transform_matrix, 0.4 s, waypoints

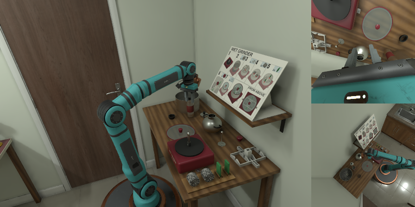R 387 312 307, 2 0 -100, -81 59 -1, 36. Camera 385 -924 926, -16 88 -45, 99 12 -12
matrix: -0.592 -0.806 0.020 0.387 -0.806 0.592 0.004 0.312 -0.015 -0.014 -1.000 0.307; gripper: 0.036

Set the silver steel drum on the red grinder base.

matrix: -0.084 -0.996 0.004 0.341 -0.996 0.084 0.006 0.484 -0.006 -0.003 -1.000 0.255
